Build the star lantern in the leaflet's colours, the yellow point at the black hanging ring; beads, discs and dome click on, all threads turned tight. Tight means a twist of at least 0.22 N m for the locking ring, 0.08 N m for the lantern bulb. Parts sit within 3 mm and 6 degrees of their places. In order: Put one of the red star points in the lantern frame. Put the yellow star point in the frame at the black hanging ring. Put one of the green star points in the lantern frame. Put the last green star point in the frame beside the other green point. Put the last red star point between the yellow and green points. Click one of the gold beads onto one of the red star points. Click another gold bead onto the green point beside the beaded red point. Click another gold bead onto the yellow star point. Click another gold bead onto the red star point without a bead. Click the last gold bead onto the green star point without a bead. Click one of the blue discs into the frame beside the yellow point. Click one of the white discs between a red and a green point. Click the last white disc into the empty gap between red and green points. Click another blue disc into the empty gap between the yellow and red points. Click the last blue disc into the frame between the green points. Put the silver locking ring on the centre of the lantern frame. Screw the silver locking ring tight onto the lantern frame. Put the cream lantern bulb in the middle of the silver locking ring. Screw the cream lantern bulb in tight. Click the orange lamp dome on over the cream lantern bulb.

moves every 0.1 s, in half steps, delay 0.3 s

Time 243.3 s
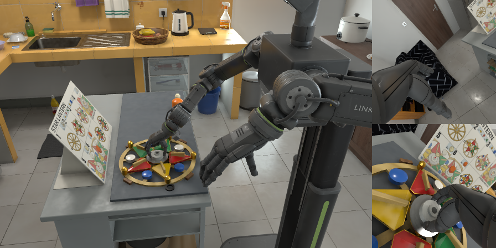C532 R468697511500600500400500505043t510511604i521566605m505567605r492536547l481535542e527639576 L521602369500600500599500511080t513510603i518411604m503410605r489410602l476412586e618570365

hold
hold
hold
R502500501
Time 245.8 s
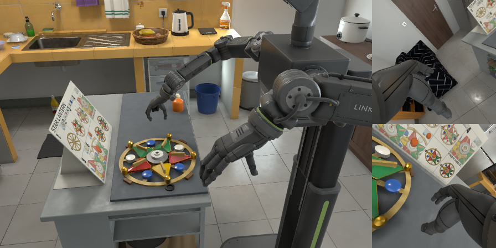C532 R465684568507600499400508502055t512505604i520572605m505573606r492533555l482533550e546613605 L521602370500600500599500511080t513510603i518411604m503410605r489410602l476412586e618570365

R543498677499504494500
R549500676499504494500
R557502675501504496500
R562504671502504494500
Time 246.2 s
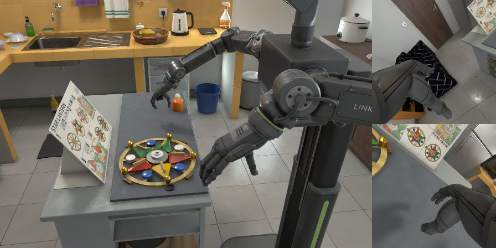C532 R468684592511599499401511504055t512505604i520572605m505573606r492533555l482533550e553605609 L521602370500600500599500511080t513510603i518411604m503410605r489410602l476412586e618570365

R567508660502504494500
R565512644
R555516613501502496500
R542516581
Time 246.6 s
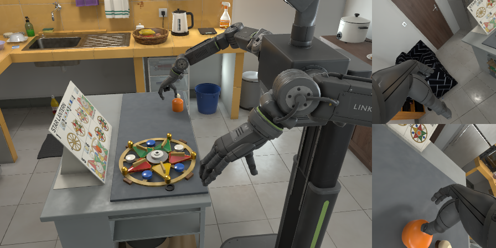C532 R476685622514599498401514506055t512505604i520572605m505573606r492533555l482533550e557602611 L521602370500600500599500511080t513510603i518411604m503410605r489410602l476412586e618570365

R527512547
hold
hold
hold
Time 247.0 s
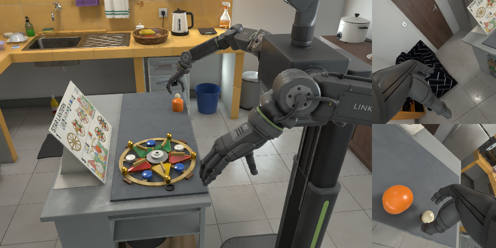C532 R485687641517599498402517508055t512505604i520572605m505573606r492533555l482533550e557604610 L521602370500600500599500511080t513510603i518411604m503410605r489410602l476412586e618570365

R503500499
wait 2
R494498498
R488496497
R488494497
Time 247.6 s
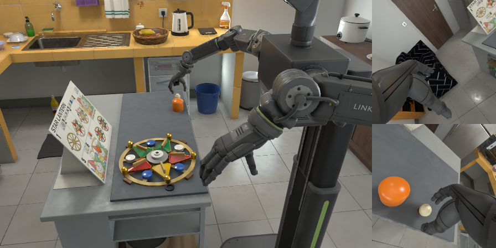C532 R487688645517598498402518508055t512505604i520572605m505573606r492533555l482533550e556605610 L521602370500600500599500511080t513510603i518411604m503410605r489410602l476412586e618570365

hold
hold
hold
hold
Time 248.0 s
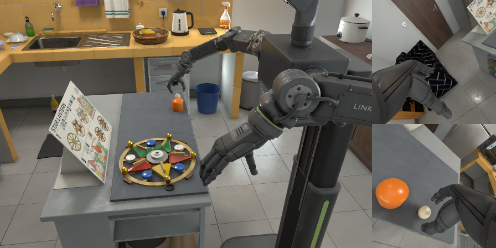C532 R485688645518598498402518508055t512505604i520572605m505573606r492533555l482533550e555606610 L521602370500600500599500511080t513510603i518411604m503410605r489410602l476412586e618570365

hold
hold
R502498497
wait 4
R502516501t500505500i500495500m500495500
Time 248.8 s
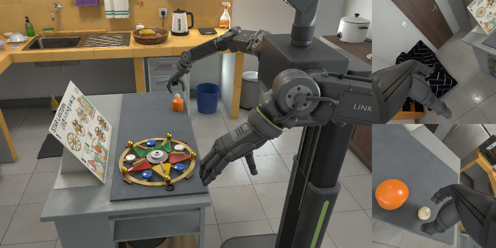C532 R485688644517598498402518508055t512505604i520572605m505573606r492533555l482533550e555606610 L521602370500600500599500511080t513510603i518411604m503410605r489410602l476412586e618570365

R502532501
R502548501t500505500m500495500e476532486
R503550499t500505500i500495500m500494500
R503538499t500504500i500495500m500494500
Rt500504500i500495500m500494500
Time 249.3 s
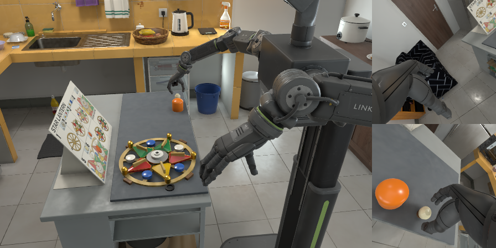C532 R485689645517598498402518508048t512509604i520569605m505569606r492533555l482533550e555608609 L521602370500600500599500511080t513510603i518411604m503410605r489410602l476412586e618570365

Rt500504500i500495500m500494500
Rt500504500i500494500m500494500
Rt500504500i500494500m500494500
Rt500504500i500494500
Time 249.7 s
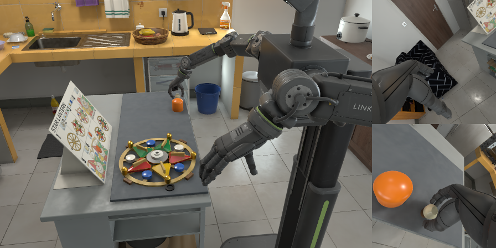C532 R485696645517598498402518508037t512513604i520563606m505563606r492533555l482533550e552612607 L521602370500600500599500511080t513510603i518411604m503410605r489410602l476412586e618570365

Rt500505500i500494500m500500499
Rt501505499i500497499m500496498
R503498499t501514497i499493498m500491497r500501498l500500498
Rt502521494i498490496m499488496r500500497
